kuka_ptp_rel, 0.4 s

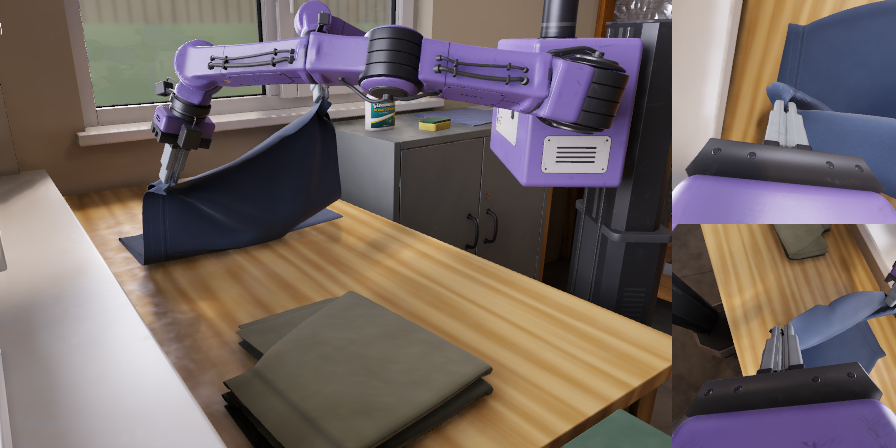R joints 91 42 109 89 93 101 -102, 507 -71 1071, -16 66 -74, 86 45 22, 4. L joints 102 12 64 37 90 73 -46, 762 167 953, 41 -8 -91, -69 -67 -26, 4. Torso joints 686. Base. Camera 354 1099 1188, 10 -94 -33, -99 -10 -2

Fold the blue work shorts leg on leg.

R: PTP_REL {A1 0.05, A2 -0.24, A3 -0.01, A4 -0.10, A5 -0.01, A6 -0.09, A7 0.16}
R: GRIP(5.5)
L: PTP_REL {A1 0.17, A2 0.61, A3 -0.05, A4 0.84, A5 -0.09, A6 -0.21, A7 0.27}
L: GRIP(0.0)
